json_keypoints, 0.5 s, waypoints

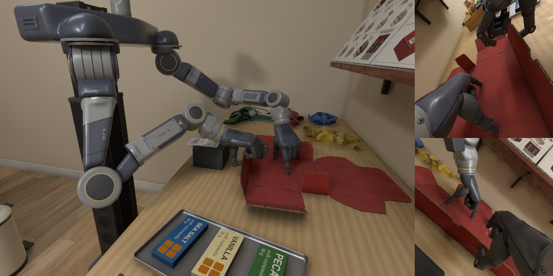R 474 -51 59, 36 8 -93, 90 21 37, 31, tips 16 15 107, 16 78 107, 6 44 74, -10 40 66, -21 39 60. L 566 61 14, 1 -1 -100, -39 92 -1, 68, tips 14 11 123, 15 -101 125, 6 -44 67, -10 -41 60, -21 -40 54. Base. Camera 525 -714 378, -27 90 -34, 96 28 -1
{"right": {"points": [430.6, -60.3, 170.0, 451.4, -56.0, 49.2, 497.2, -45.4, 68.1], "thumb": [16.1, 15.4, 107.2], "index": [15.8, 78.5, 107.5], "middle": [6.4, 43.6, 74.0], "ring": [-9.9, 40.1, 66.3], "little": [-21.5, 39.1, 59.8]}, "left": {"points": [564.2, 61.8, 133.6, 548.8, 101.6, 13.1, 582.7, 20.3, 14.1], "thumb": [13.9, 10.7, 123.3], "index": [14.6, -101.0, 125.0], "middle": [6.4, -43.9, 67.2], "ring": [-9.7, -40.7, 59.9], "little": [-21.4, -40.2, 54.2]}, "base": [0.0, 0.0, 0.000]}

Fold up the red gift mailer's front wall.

{"right": {"points": [492.7, -57.7, 156.9, 514.3, -53.3, 36.4, 558.6, -43.2, 54.7], "thumb": [16.2, 16.5, 106.0], "index": [16.2, 78.9, 107.9], "middle": [6.4, 43.7, 74.0], "ring": [-9.9, 40.1, 66.4], "little": [-21.2, 39.3, 59.8]}, "left": {"points": [564.3, 63.7, 117.9, 550.8, 96.8, -2.2, 578.7, 29.9, -1.9], "thumb": [14.8, 5.6, 124.9], "index": [15.2, -98.3, 126.1], "middle": [6.4, -43.9, 67.9], "ring": [-9.6, -41.3, 61.0], "little": [-21.5, -40.2, 55.4]}, "base": [0.0, 0.1, 0.000]}
